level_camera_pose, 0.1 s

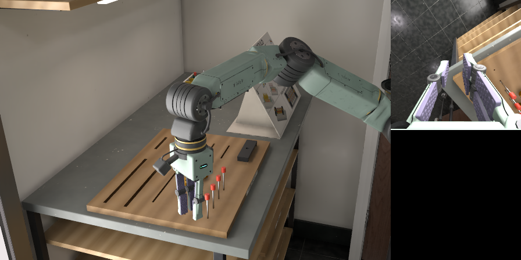R -24 569 831, -1 100 0, -59 0 81, 24. Base. Camera 690, -1 42 91, 100 3 0
R494642458499600500441500581024 B500500500

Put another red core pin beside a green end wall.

R496642465500600500429500571025
